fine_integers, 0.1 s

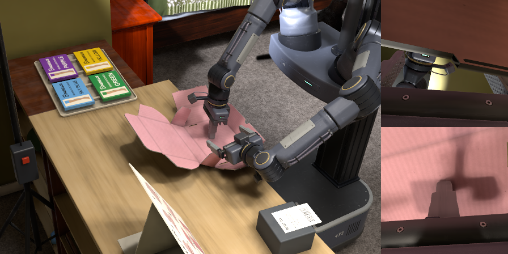R 541 24 731, 11 3 -99, -22 -97 -6, 0. L 575 155 828, -3 -97 -24, 99 1 -13, 109. Base. Camera 1367 1221 1870, -42 -68 -61, -87 50 4
54097,2377,73066,-30731,3408,-1650,0,57520,15488,82769,13256,14844,-11928,10934,0,0,0

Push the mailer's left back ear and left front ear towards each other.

53820,2272,72284,-30772,3406,-1568,17,57606,15476,82681,13258,14856,-11869,10934,-5,-5,3
